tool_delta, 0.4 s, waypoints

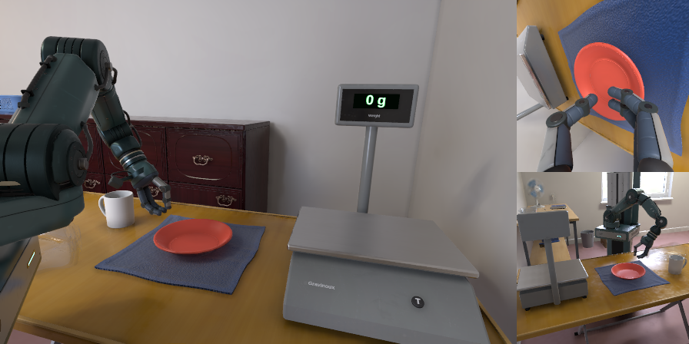R -232 251 663, 56 80 -21, -73 60 33, 13, tips 0 -14 120, 10 13 122, -10 13 122. Camera 360, 1 23 97, 100 -2 0

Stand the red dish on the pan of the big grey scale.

R478568484512494487512t500494502i500505501m500505501
